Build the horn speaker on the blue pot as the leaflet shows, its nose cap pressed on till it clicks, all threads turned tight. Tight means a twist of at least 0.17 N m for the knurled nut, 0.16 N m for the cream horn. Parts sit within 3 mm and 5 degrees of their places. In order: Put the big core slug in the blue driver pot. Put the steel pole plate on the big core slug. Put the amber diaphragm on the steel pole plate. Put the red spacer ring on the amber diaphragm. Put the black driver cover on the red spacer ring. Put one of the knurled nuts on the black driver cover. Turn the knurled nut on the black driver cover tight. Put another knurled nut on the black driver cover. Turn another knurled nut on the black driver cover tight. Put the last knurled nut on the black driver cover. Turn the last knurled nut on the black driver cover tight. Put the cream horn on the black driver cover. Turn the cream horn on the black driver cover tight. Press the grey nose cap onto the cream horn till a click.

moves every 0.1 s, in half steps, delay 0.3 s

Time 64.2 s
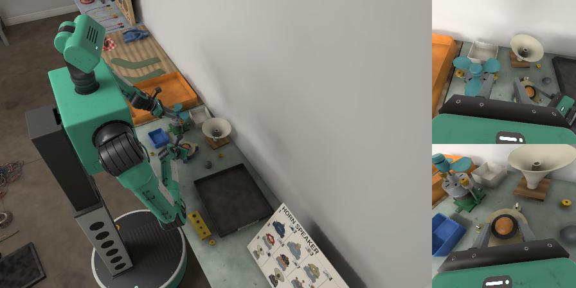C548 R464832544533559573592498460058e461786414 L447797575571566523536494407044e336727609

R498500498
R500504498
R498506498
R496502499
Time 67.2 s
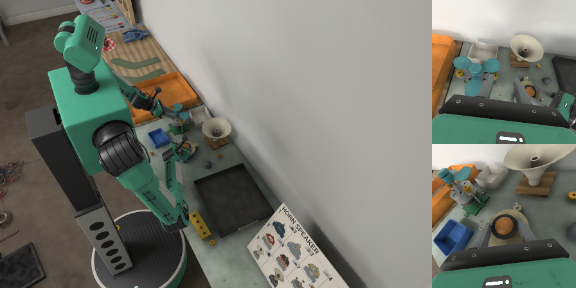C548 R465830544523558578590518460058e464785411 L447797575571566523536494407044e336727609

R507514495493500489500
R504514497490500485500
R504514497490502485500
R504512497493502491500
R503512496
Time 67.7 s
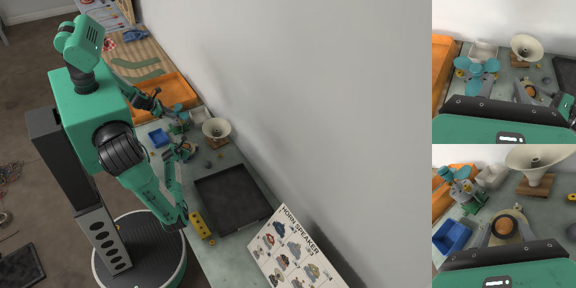C548 R464831544526558577591512460058e463785412 L447797575571566523536494407044e336727609

hold
R503512496
hold
hold
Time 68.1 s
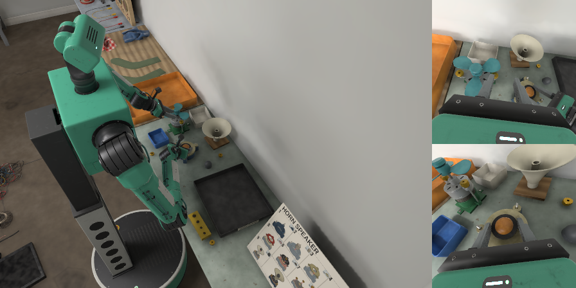C548 R464831544530558575591505460058e462786413 L447797575571566523536494407044e336727609

hold
R503508496496500497500
R503504496495500493500
R503498496493500489500
R503494496494500487500
R500490498494500487500
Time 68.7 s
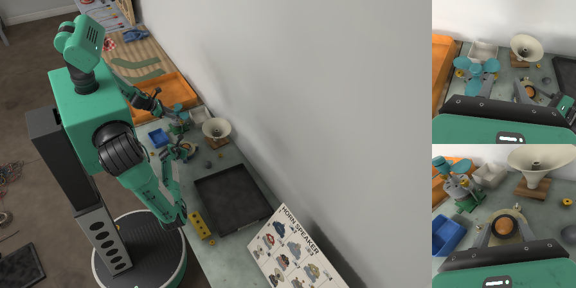C548 R464832544532559574591501460058e462786413 L447797575571566523536494407044e336727609

R498492498495502491500
R498498498
R498504498
R498504500
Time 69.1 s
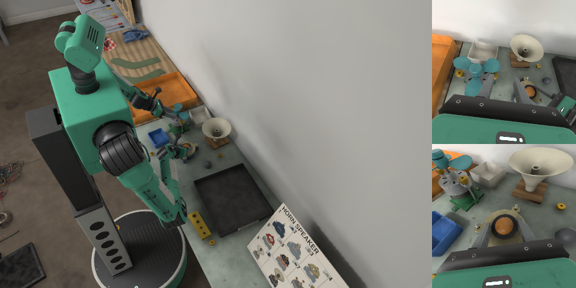C548 R465831544537559571591492459058e461786415 L447797575571566523536494407044e336727609

R496504499
R496504499
R494504499
R494506499503498506500
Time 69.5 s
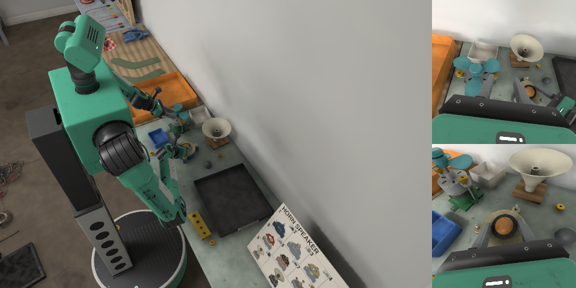C548 R464831544538559571591491459058e461786415 L447797575571566523536494407044e336727609

R496506497506498513500
R501508496508500517500
R501506496506500517500
R503506496503500510500
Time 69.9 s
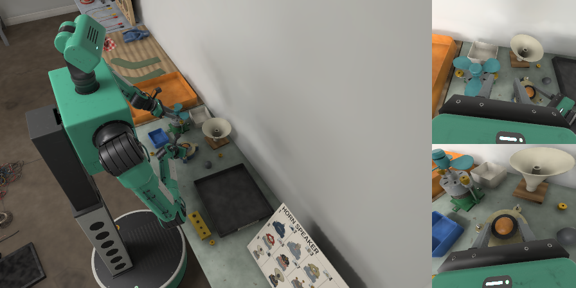C548 R464832545535559573591496460058e461786414 L447797575571566523536494407044e336727609

R503508494
R503510496
hold
hold
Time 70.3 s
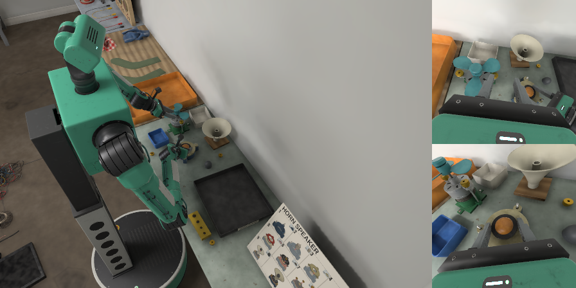C548 R464831545530558575591504460058e462786413 L447797575571566523536494407044e335727609

R503510496499500504500
hold
hold
R503508496501500508500
R503504494504500513500
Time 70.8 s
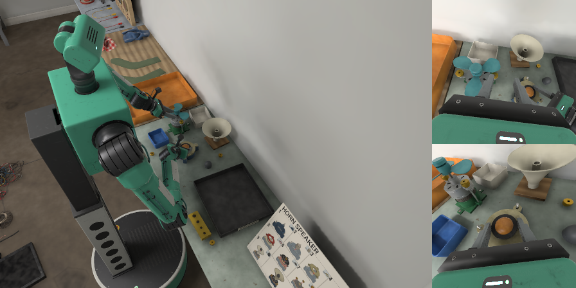C548 R464831545530558575592504460058e462786413 L447797575571566523536494407044e336727609

R503500494508502515500
R503498494508502517500
R501498494506500515500
R501500494505500509500
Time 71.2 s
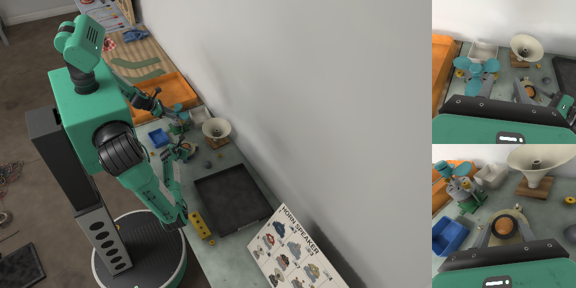C548 R464831544527557577591511460058e463785412 L447797575571566523536494407044e336727609

R501504494
R501508494
R501510494
R503510494499502504500
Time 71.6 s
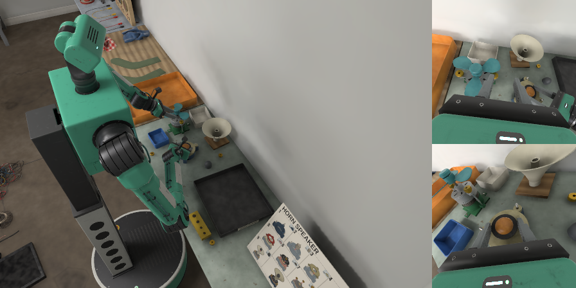C548 R465830544524556580590518461058e464785410 L447797575571566523536494407044e336727609

R505510493
R505512493498500502500e498500500
R505514493495500495500
R505514493491502489500
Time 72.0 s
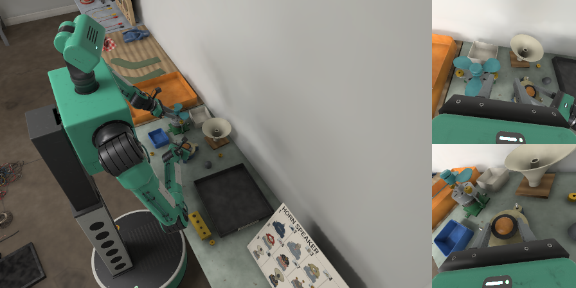C548 R465830544524555580590519461058e463785410 L447797575571566523536494407044e336727609

R505514495490502487500
R503514494490502487500
R503512494493502491500
R501512494
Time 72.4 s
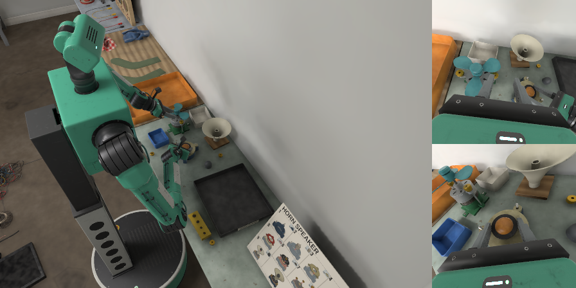C548 R464831544527556578591510461058e462786411 L447797575571566523536494407044e336727609

hold
R503512494
hold
hold
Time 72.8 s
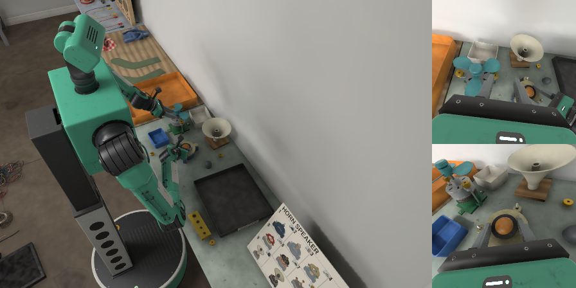C548 R464831544531556577592505460058e460786412 L447797575571566523536494407044e336727609

hold
R503498494
R501486492
R496474483
R490466472
R483472459
R480478453
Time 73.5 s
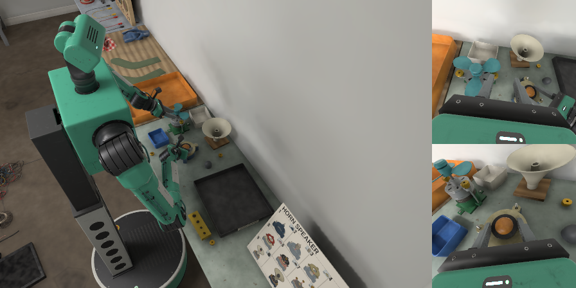C548 R465830544531557576591505460058e462786410 L447797575571566523536494407044e336727609

R481484459
R488488470
R494492485
hold
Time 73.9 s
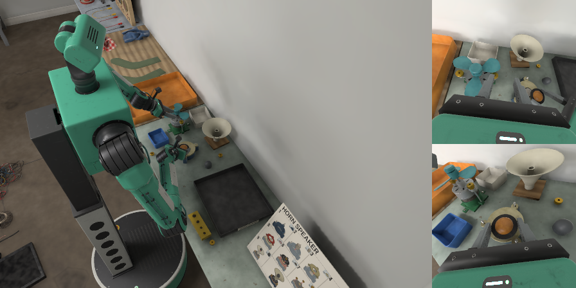C548 R461825536530557576591505460058e462785403 L447797575571566523536494407044e335727609

hold
hold
R504504513503500504500
R510510530505500511500
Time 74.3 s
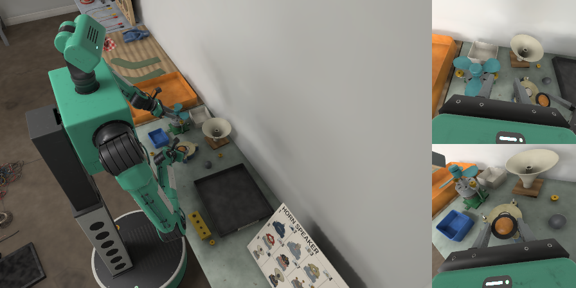C548 R460824533530557576591505460058e461785401 L447797575571566523536494407044e335727609

R518516547508500517500
R517520551508500517500
R512524534506500513500e500502530
R504522513e492504513
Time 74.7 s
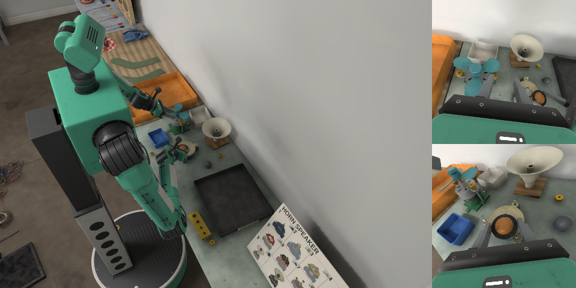C548 R462826539526557578591513460058e463785406 L447797575571566523536494407044e336727609

R498514498
R499504496
hold
hold
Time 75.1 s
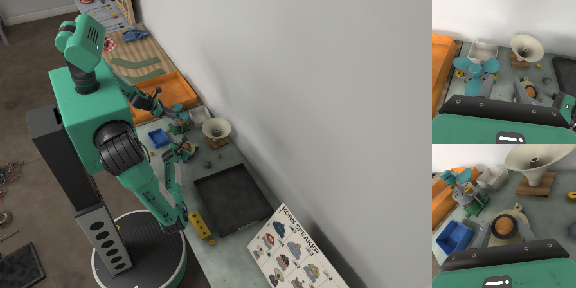C548 R464830544523556580590519460058e462786409 L447797575571566523536494407044e336727609

R502502500
R504504503
hold
hold
hold
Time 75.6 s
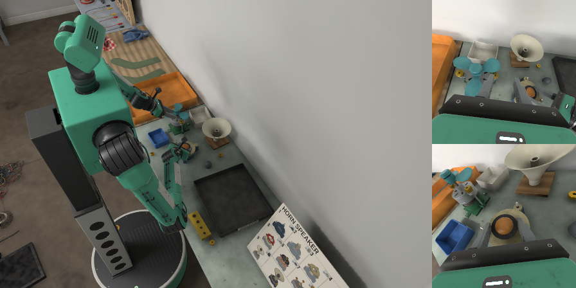C548 R464830544524556579590519460058e462786410 L447797575571566523536494407044e336727609

hold
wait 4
R502504502497500494500
R500504500494500487500
R498504500492500483500
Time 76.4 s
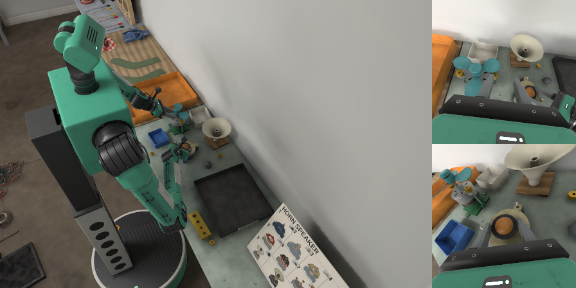C548 R464830544524556579590519460058e462786410 L447797575571566523536494407044e336727609

R498504498494500483500
hold
hold
R498500498500500500500
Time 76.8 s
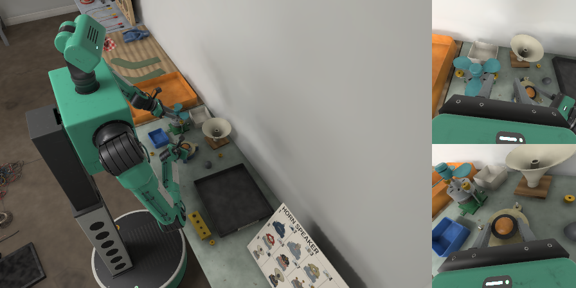C548 R464831544530557576591507459058e460786412 L447797575571566523536494407044e336727609

R498500498500500500509
hold
hold
hold
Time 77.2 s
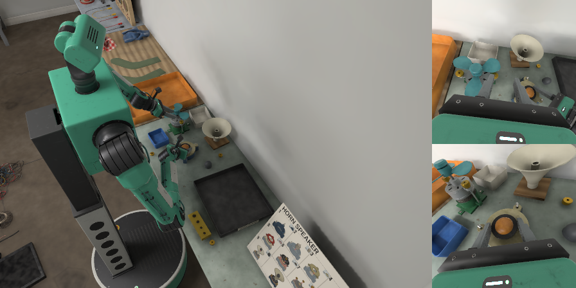C548 R464831544531557576591505459067e459787412 L447797575571566523536494407044e336727609

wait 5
R500496498
R500492498
R500490498
hold
hold
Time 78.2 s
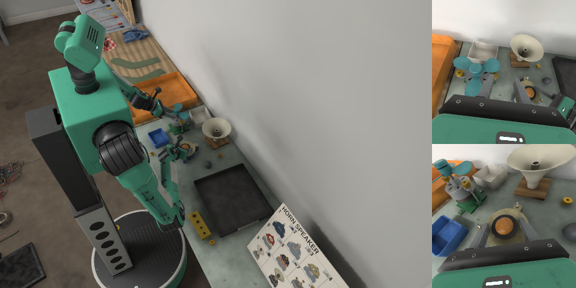C548 R464831544531557576591505459067e460786412 L447797575571566523536494407044e336727609

R498498498500500500497
hold
R500498498500500500497
hold
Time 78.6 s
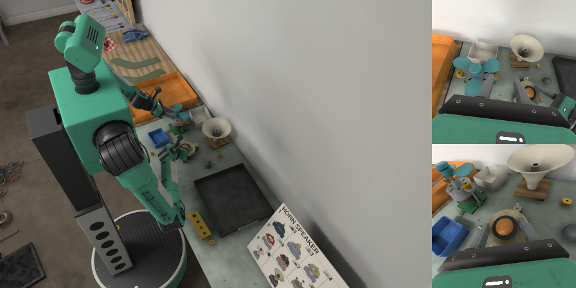C548 R464830544531557576591505459065e460786412 L447797575571566523536494407044e336727609

R500498498500500500497
hold
R498498498500500500497
hold
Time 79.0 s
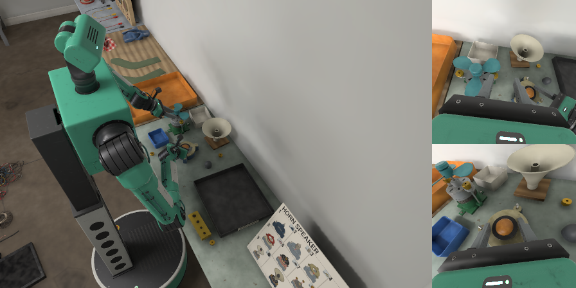C548 R464830544531557576591505459059e460786412 L447797575571566523536494407044e336727609

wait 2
R500496498
R500494498502500500500
R502492498503500506500
R504492501506500513500
R504494501508500515500
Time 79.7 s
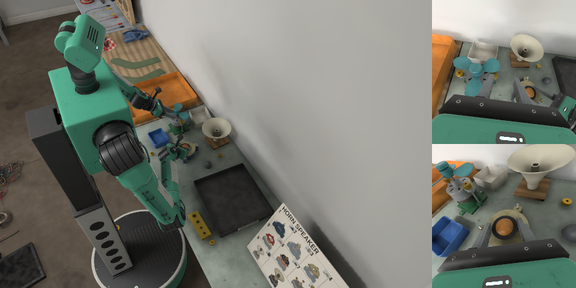C548 R464830544531557576591506459058e460786412 L447797575571566523536494407044e336727609

R502498498506500513500
hold
R498498498502500502500
hold
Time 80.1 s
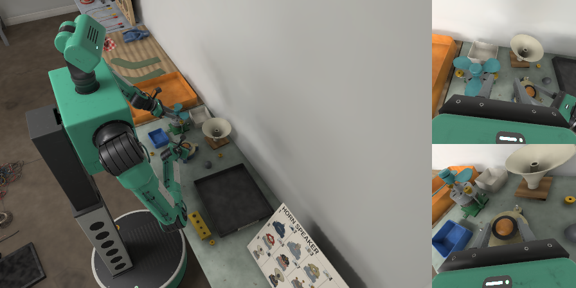C548 R465829544526556578590516459058e462786411 L447797575571566523536494407044e336727609

hold
hold
R499502496
R499504496
hold
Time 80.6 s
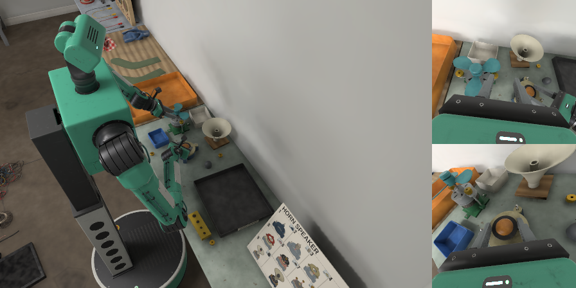C548 R465829545525556579590517459058e462786410 L447797575571566523536494407044e335727609

R500500498
R500500498
R500502498
R502502498
R503502496
R502504498497500496500
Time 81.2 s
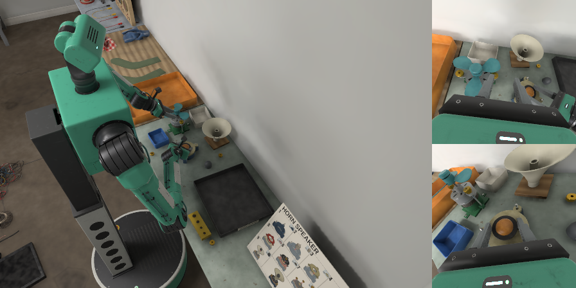C548 R465830544525556579590517459058e462786410 L447797575571566523536494407044e336727609

R500504498493500489500
R496502499494500485500
R496500497494500485500
R496500497
R496500499
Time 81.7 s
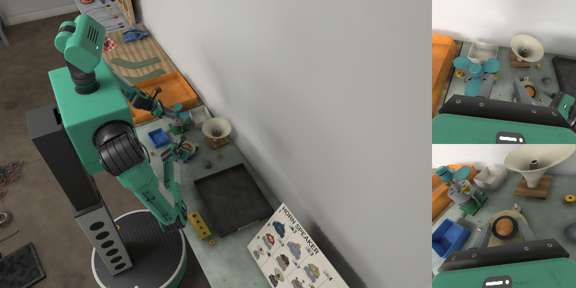C548 R465831544529557577591510459058e461786411 L447797575571566523536494407044e336727609

hold
hold
hold
hold
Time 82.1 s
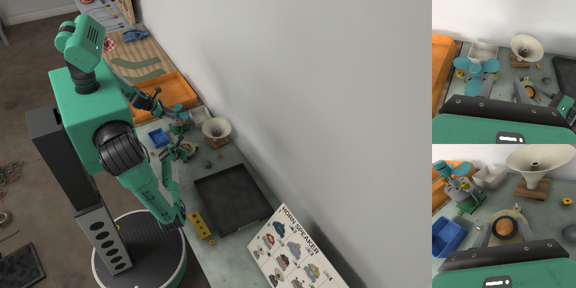C548 R464831544531557576591505459058e460786412 L447797575571566523536494407044e336727609

hold
hold
hold
R498500498
R498502498
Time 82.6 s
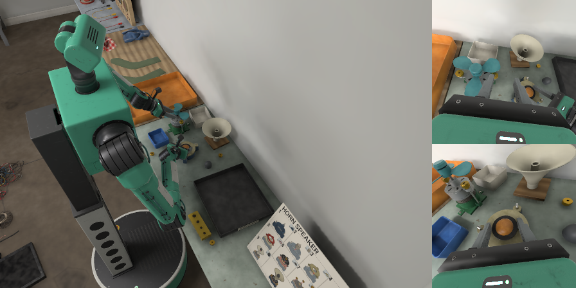C548 R464831544531557576591505459058e460786412 L447797575571566523536494407044e336727609

hold
R500500498500500500510
hold
hold
hold
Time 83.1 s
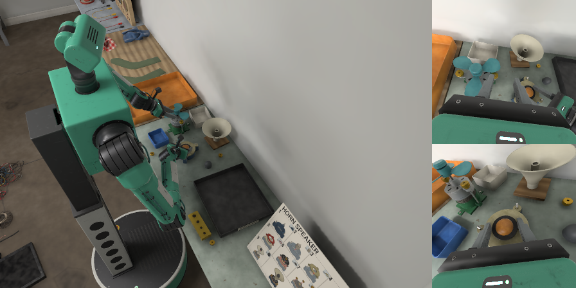C548 R464831544531557576591505459059e460786412 L447797575571566523536494407044e335727609

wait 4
R499498496
R497478492
R498458482e506498483
R510448459500504500500
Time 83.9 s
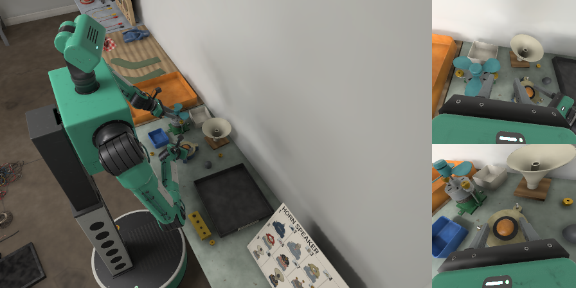C548 R464831544531557576591505459068e460786412 L447797575571566523536494407044e336727609

R523454434500508500503
R538470410500516500500
R546486395500524500503
R549494390500530500500
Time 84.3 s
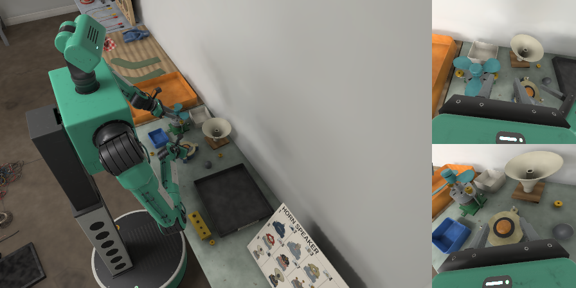C548 R466822537533557575590505456071e462785405 L447797575571566523536494407044e336727609

R549496390498532500503
R549498388498534500500e462486422
R552500386498538500504e458486426
R549502388498540500500
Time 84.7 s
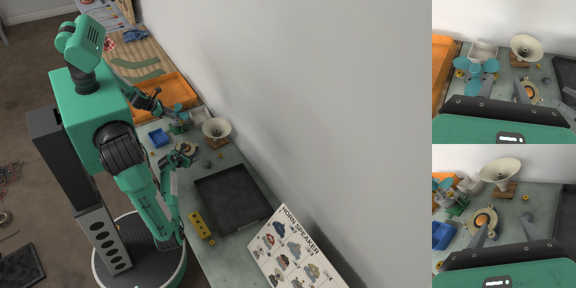C548 R476820515546558567580505440077e459783387 L447797575571566523536494407044e335727609

R547502391498540500503
R545504393498540500500
R544504395500540500504
R542504399500540500500
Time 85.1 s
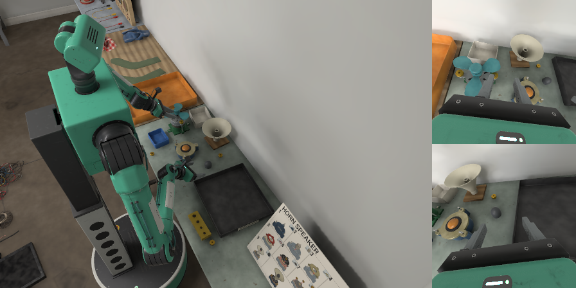C548 R486820492562559551561504421084e451779372 L447797575571566523536494407044e335727609

R540504400498540500503
R537504402498540500500
R537506402498542500504
R535506404498542502500
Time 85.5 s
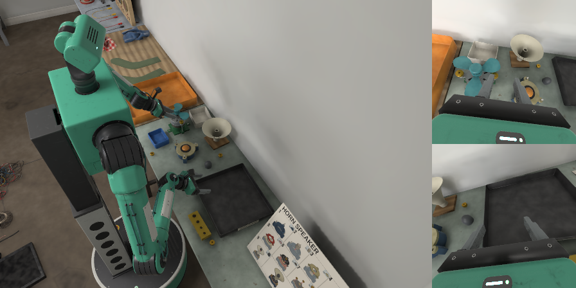C548 R495821472574559532537504407091e446776363 L447797575571566523536494407044e335727609

R535506406498540502503
R535506406498540502500
R533506406498540502504
R531504407500540502500
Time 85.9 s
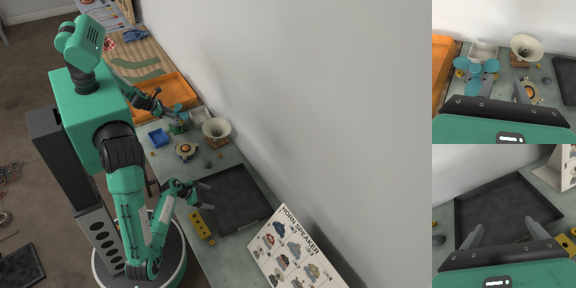C548 R504822450580560506505503400098e441773358 L447797575571566523536494407044e336727609

R531506405500540502503
R533506406498540500500
R531506405498540502504
R531504407500538502500
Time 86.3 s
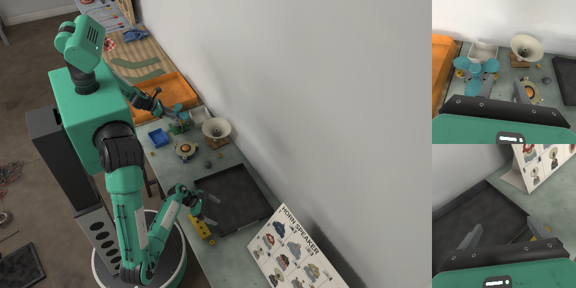C548 R510823433578561486480502402105e439771354 L447797575571566523536494407044e336727609

R531506405500538502500
R531506401500540502500
R530508399500540502500
R530508399500540502500
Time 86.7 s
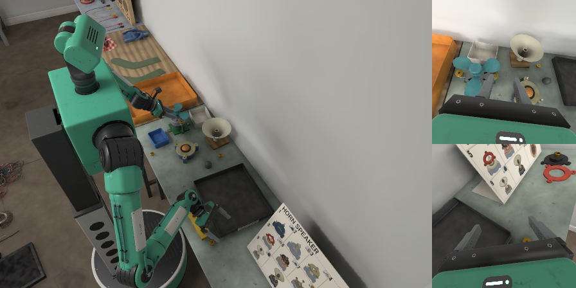C548 R517824413570562465454502411109e437769352 L447797575571566523536494407044e336727609

R532508397500540502500
R535508394500540502500
R535510392500538502500
R535510392500536500500
